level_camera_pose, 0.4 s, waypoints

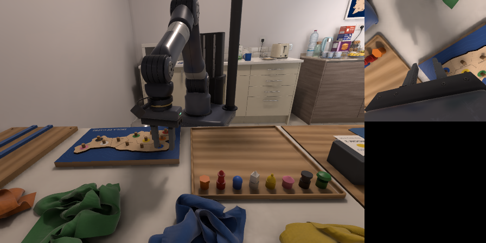R -67 283 476, -1 100 0, -95 -1 30, 40. Base. Camera 1170, -2 40 92, 100 4 0
R483571369499600500405499530040 B500500500

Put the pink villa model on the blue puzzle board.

R518571358500600500413500550040
